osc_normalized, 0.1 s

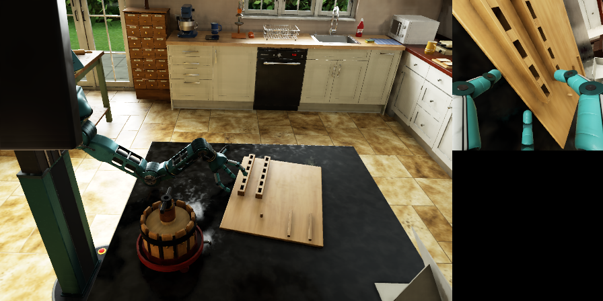R 728 56 43, 71 -13 -69, 18 -92 36, 103, tips 0 -60 153, 52 30 152, -52 30 153. Base. Camera 754 -1160 952, -5 85 -53, 100 7 2

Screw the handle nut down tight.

[0.016, 0.010, -0.015, 0.000, 0.000, -0.021, -0.40, 0.000, 0.000, 0.000, 0.000, 0.000, 0.000, 0.000, 0.000, 0.000, 0.000, 0.000, 0.000]
